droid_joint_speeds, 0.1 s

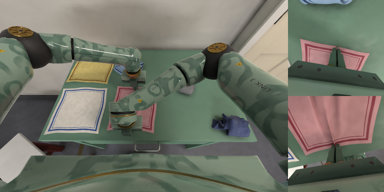R joints 88 -4 -113 109 -134 87 96, 274 63 794, -1 0 -100, -5 -100 0, 3. L joints 95 13 -114 83 110 -75 -91, 500 48 794, 0 -1 -100, -6 -100 1, 2. Torso joints 285. Base. Head 0 60. Camera 154 0 1303, 50 0 -87, 0 -100 0

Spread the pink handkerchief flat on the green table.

[0.15, 0.00, 0.15, 0.12, 0.11, 0.13, 0.00, 0.95, 0.15, 0.05, 0.04, 0.16, 0.11, -0.10, 0.09, 1.00, 0.000, 0.000, 0.000, 0.00, 0.00, 0.00]
